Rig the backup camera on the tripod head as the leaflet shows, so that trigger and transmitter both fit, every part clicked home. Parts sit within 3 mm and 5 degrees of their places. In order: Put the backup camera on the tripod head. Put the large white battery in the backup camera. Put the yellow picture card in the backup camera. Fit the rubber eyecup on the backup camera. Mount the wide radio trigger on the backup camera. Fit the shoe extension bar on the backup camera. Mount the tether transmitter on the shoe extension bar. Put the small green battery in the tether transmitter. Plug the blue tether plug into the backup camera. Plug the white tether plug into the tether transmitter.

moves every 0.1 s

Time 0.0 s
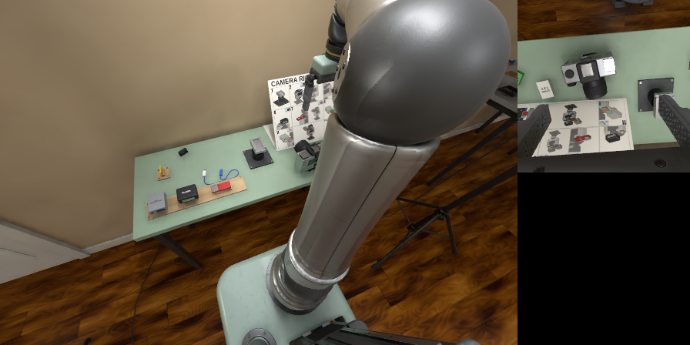C554 R549584374500600500406500465110e529519286

hold
R500500501 B499500500
R499500504 B497500500
R498500506 B494500500
R496500508 B491500500
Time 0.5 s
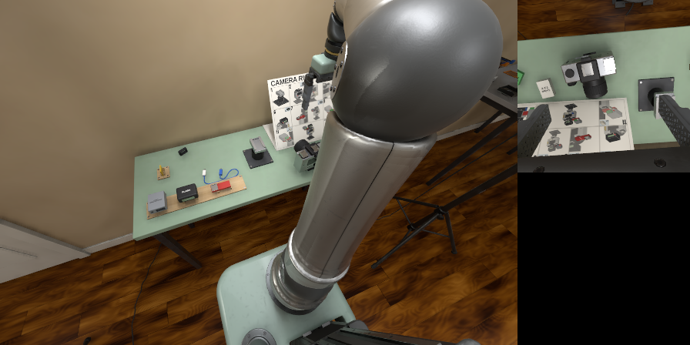C554 R548584375500600500406500465110e528519287

R496500510 B488500500
R496500512 B486500500
R495500513 B486500500
R495500513 B487500500
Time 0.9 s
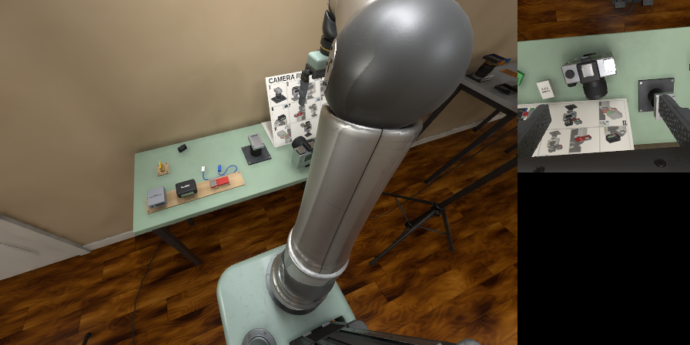C554 R546584380500600500406500465110e528520292

R495500512 B488500500
R496500510 B489500500
R497500507 B491500500
R498500505 B494500500
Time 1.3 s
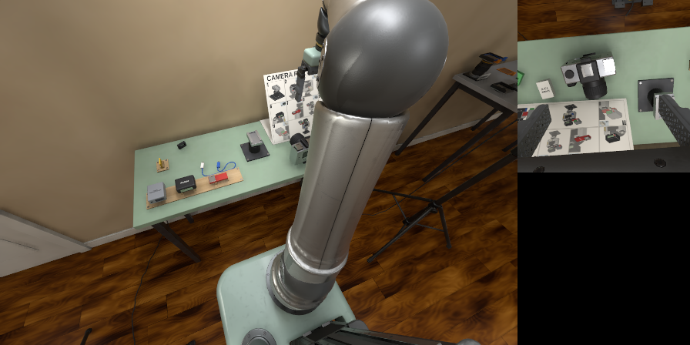C554 R544584385500600500406500465110e527521296

R499500503
hold
hold
hold
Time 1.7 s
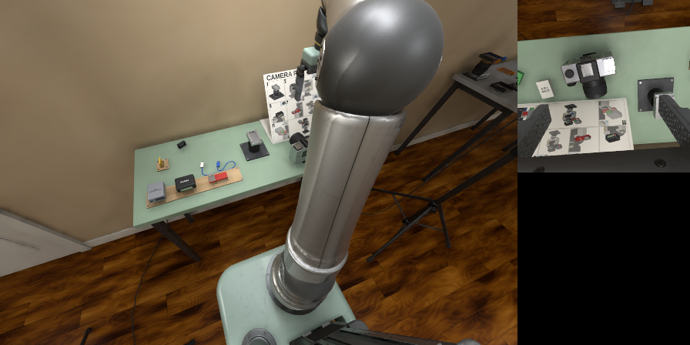C554 R544584385500600500406500465110e527521297

R500509500500508500495
R499518501500516500488
R498524501500522500500
R498528501500526500492
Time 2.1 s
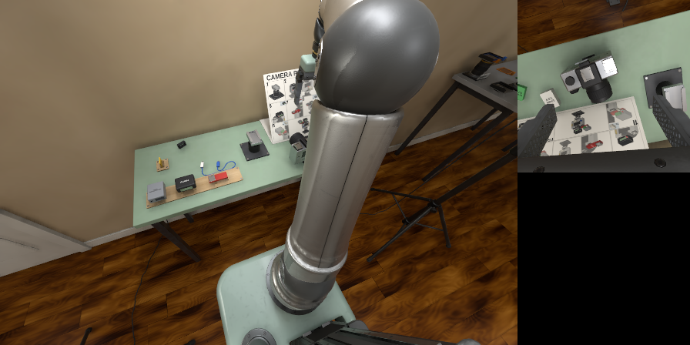C554 R544591385500600500401500485098e527521297

R499530502500528500500
R499530502500528500493
R498529501500528500500
R498529501500527500495
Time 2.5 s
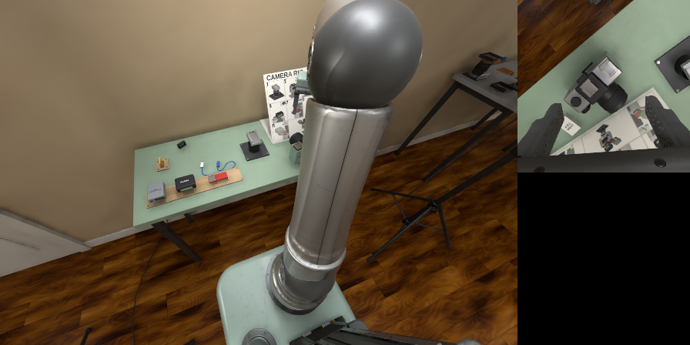C554 R543604386500600500404500528083e526522301

R498530501500527500500
R499529501500528500500
R499529501501528500500
R498530502501527500500
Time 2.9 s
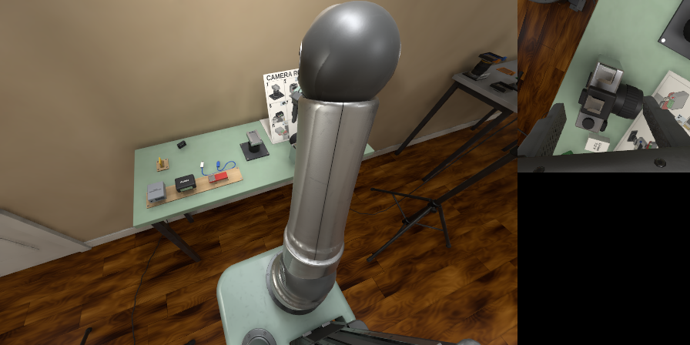C554 R542617387500600500424500565078e524524305

R498530501500526500500
R499530501500524500500
R499529501500518500500
R500525501500510500500
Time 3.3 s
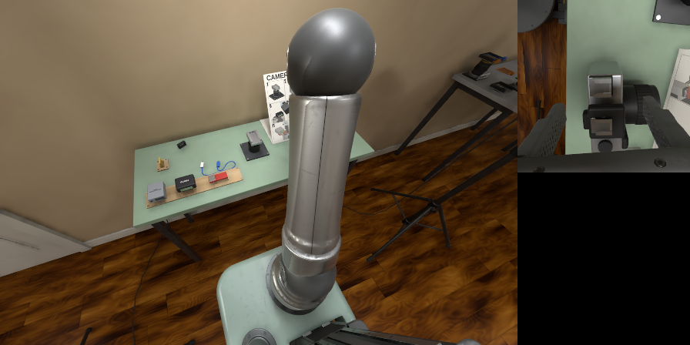C554 R542631387500600500451500587078e522527311

R500515500500504500500
hold
hold
hold
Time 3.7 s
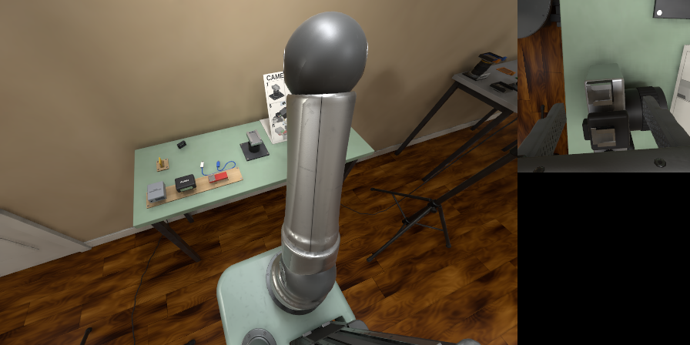C554 R542634387500600500455500589078e521528313

R499511501
R499523501
R500530501
R500530500
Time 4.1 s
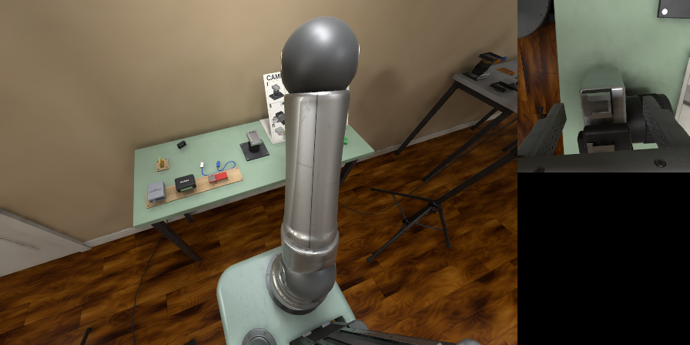C554 R542643388500600500454500589078e521531318

R500529500
R500526500
R500519500
R500513500
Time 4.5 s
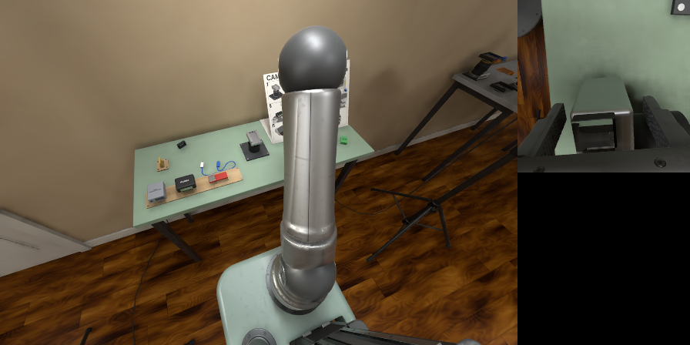C554 R542654388500600500454500589078e521534324

R500509500
R500506500
R500503500
hold
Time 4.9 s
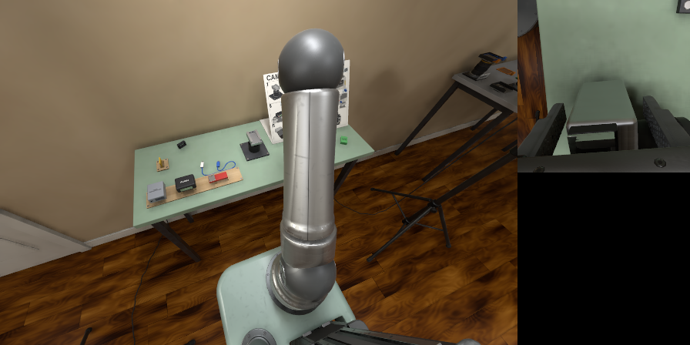C554 R542657388500600500454500589078e521536326

hold
R499499500500500500460
R499500500500500500460
R500500500500500500460
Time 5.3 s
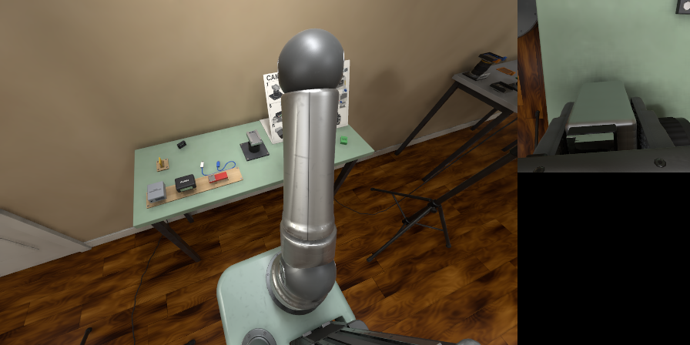C554 R541657388500600500454500589047e521536326

R500500501500500500460
R500500500500500500490
R500500500500500500490
R500500500500500500490
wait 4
R498490500
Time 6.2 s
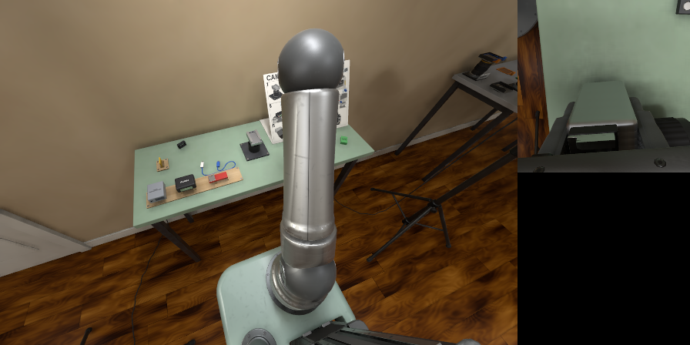C554 R541657387500600499454500589048e521536325

R493480499
R481470498502501499500
R469464494502503498500
R461465493501503499500
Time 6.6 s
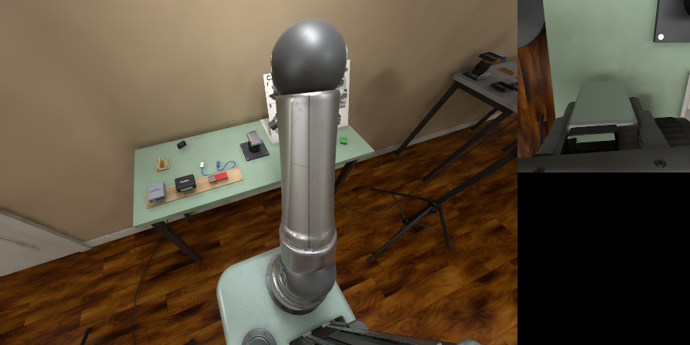C554 R531644385500600500457500590048e517531317

R458470492501503499500
R456476492501503499500
R453480491501503499500
R452486491501503499500
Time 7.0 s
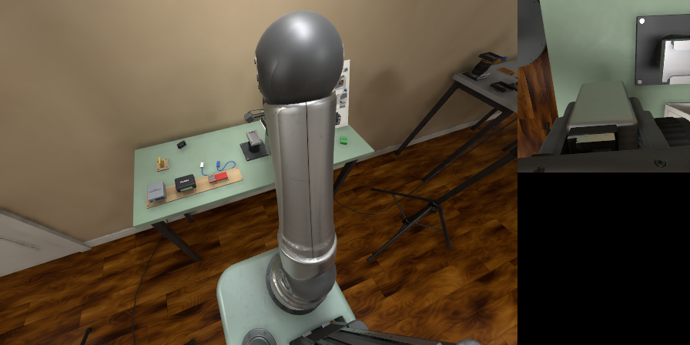C554 R511635382500600500462500592048e512526307

R453491491501503499500
R458495494501502499500
R465498499501502500500
R476499506
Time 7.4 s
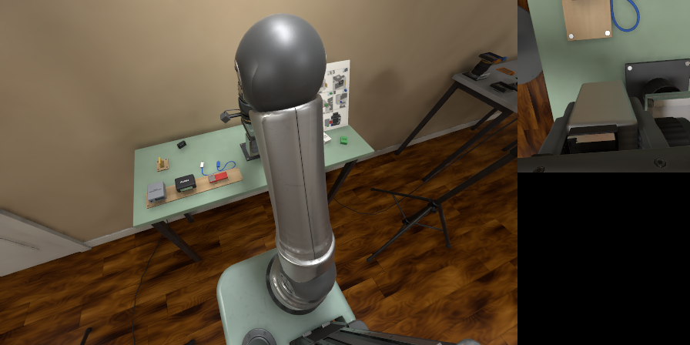C554 R494635380499600499465500594048e507526305

R488499510501500499500
R496498507
hold
hold
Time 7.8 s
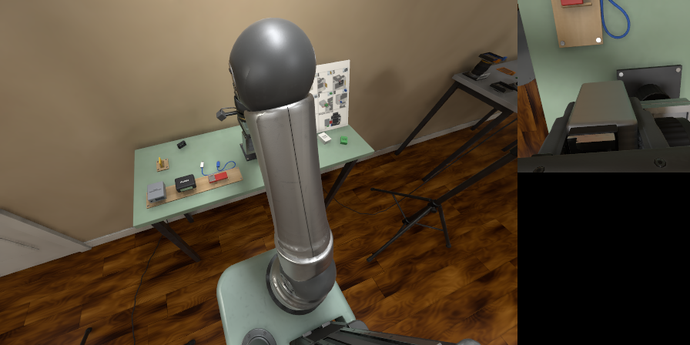C554 R492635382499600500465500594048e505528307

R501498500501500498500
hold
R501497500
hold
hold
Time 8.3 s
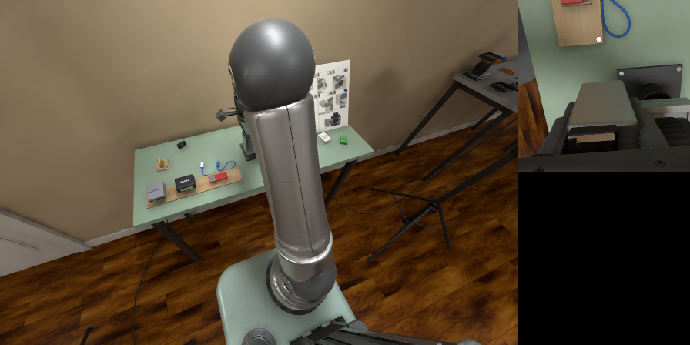C554 R492635382500600499465500594048e505528307

hold
R501496500
R501496500502500498500
hold
R501497500501500499500
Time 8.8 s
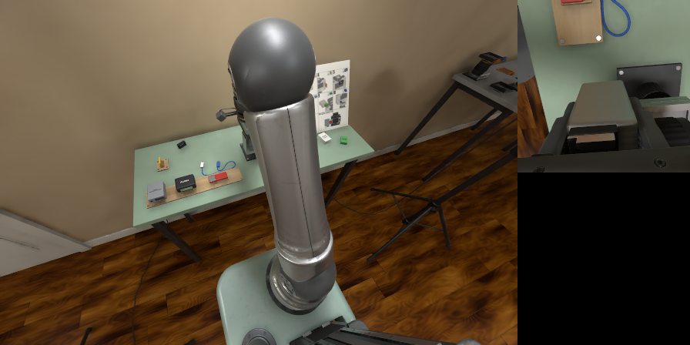C554 R492635382501600500465500594048e505528307

hold
R500498501
R499498503
R499499505
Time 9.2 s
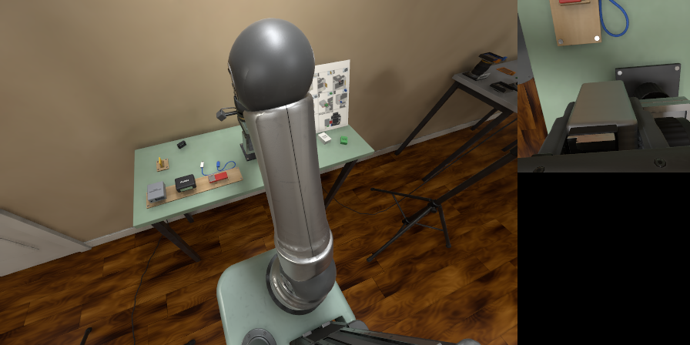C554 R492635383500600500465500594048e505528307

R499499506
R498499505
R498499504
R499500503501501499500
